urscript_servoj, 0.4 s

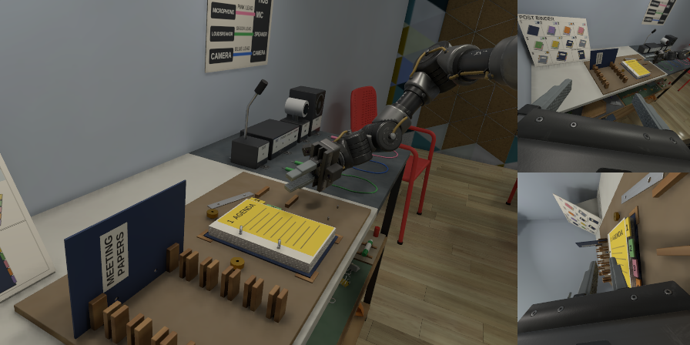R joints 68 76 -120 111 27 16 -38, 489 -323 95, 63 75 -22, 1 -29 -96, 22. L joints -33 61 71 140 -60 27 -97, 357 377 308, 62 -70 -37, -77 -64 -7, 110. Torso joints 732. Base. Camera 448 435 419, 14 -91 -38, -98 -19 9
servoj([1.1809, 1.3224, -2.0869, 1.9331, 0.4788, 0.2777, -0.6642]) # right
rq_move(205) # right
servoj([-0.5845, 1.0624, 1.2330, 2.4393, -1.0531, 0.4631, -1.6898]) # left
rq_move(0) # left
set_torso([0.732])
set_base([0.000, 0.000, 0.0000])

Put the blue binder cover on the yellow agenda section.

servoj([1.4890, 1.3613, -2.0868, 2.0050, 0.1029, 0.3132, -0.8072]) # right
servoj([-0.5846, 1.0632, 1.2311, 2.4370, -1.0529, 0.4630, -1.6917]) # left
set_base([0.000, 0.000, 0.0003])
